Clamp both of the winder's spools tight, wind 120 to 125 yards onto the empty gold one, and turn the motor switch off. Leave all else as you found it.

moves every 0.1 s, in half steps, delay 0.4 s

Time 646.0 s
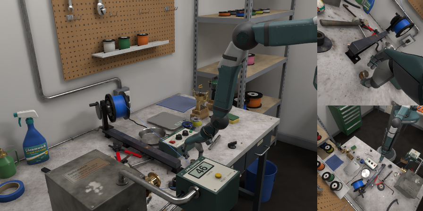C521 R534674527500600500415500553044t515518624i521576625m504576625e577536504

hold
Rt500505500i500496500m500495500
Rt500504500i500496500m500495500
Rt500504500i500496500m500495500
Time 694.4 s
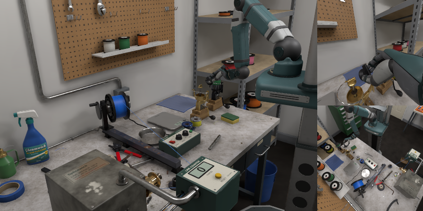C521 R571620659425560528518478596020t516527624i521562625m504562625e605511623

R396492465494482520500
R396504465492482519500
R395516466492482516500
R395526466493482514500t500520494
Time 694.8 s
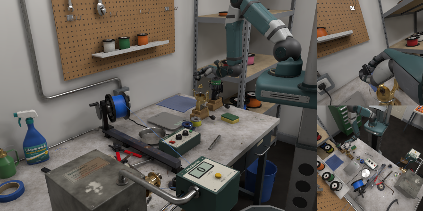C521 R551612650413546516510485598020t516527624i521562625m504562625e598506614

R398534469494484513500
R402538471495486511500
R401542472495486511500
R399542471495486511500
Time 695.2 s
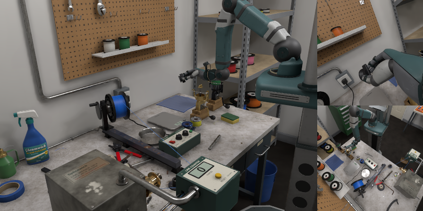C521 R529613643406535502499491600020t516527624i521562625m504562625e587511609

R402544471494488508500
R403542472494488508500
R401542472493488510500t503521494i500487496
R401542472493490510500
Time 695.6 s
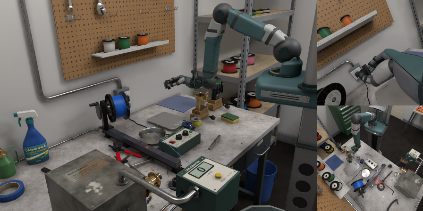C521 R507620636404526491489495599020t514527624i521562625m504562625e576523605

R403544472493490510500
R408542472493490510500
R413540471494490513500
R422536472494492516500
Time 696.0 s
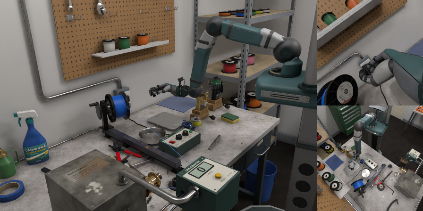C521 R486629629404518481480498598020t514527624i522562625m504562625e567537601

R438530478496494517500
R455522485496496514500
R477512494497498508500t504521493i498487495
R493504500
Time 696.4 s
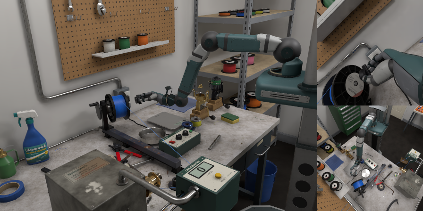C521 R466637622404508473473501596020t514527624i522562626m505562625e561554595

hold
R502500501
hold
hold
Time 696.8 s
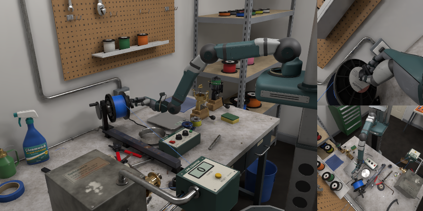C521 R458640619405499470470501595020t515527624i521562625m505562625e560568592

hold
R502500501
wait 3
R496500499506500499500
R491500496509500497500
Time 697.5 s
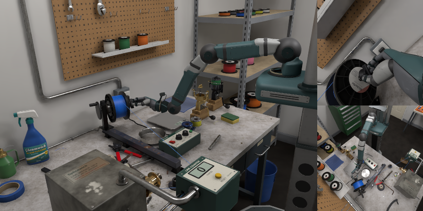C521 R458640619405500470470501595020t516527624i521562625m504562625e560568592

R486502493511498495500
R485502490509498497500
R487500491
R487500494500498500500
R492500497
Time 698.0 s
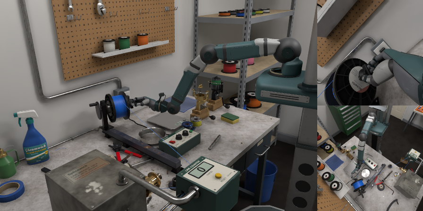C521 R457640618405502469469497595020t516527624i521562625m504562625e560568592

hold
R497500501495500497500
R500498500487500494500
R500498500482500491500
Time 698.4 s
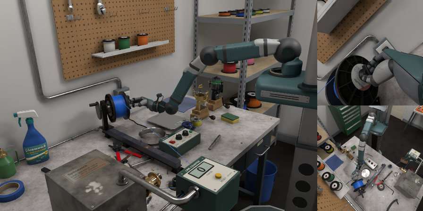C521 R454641617405504468468495595020t516527624i521562625m504562625e560570591

R500500500477502487500
R500498500474502488500
R500498500474502488500
R500498500476504486500
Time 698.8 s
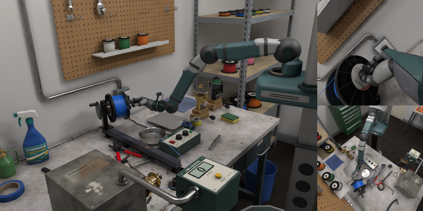C521 R454641617405505468468501595020t515527624i521562625m504562625e559568591

R500498500474504485500
R500498500476504486500
R500500500477506487500
R499500502481504489500
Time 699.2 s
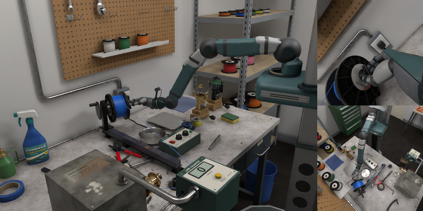C521 R454641617405508468470521593020t515527624i521562625m504562625e559561591

R499500502486504493500
hold
R499500502
hold
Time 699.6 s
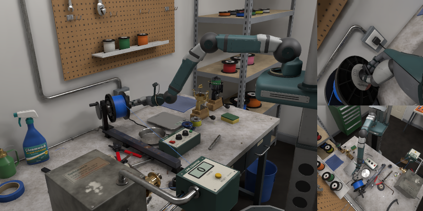C521 R454640617405511470476539589020t515528624i521562625m504562625e559554590

hold
Rt502510498i500493498m500496499
Rt500499500i500499500m500499500
Rt500498500i500502500m500502500
Rt500496500i500504500m500504500
Rt500491500i500511499m500512499
Rt500490500i500511499m500511499
Rt500494501i500507500m500507500
